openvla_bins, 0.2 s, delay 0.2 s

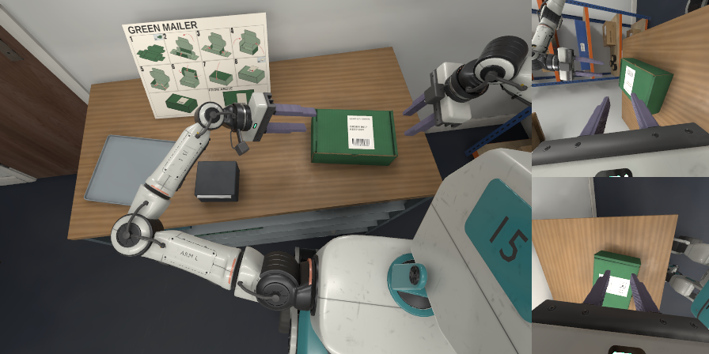R 385 -146 724, -9 22 97, -4 97 -22, 47. L 107 -152 726, 92 -5 39, -31 51 80, 49. Base. Camera 819, -5 -36 -93

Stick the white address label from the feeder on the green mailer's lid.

137 126 122 128 128 128 99 128 128 128 127 127 128 99 128 128 128
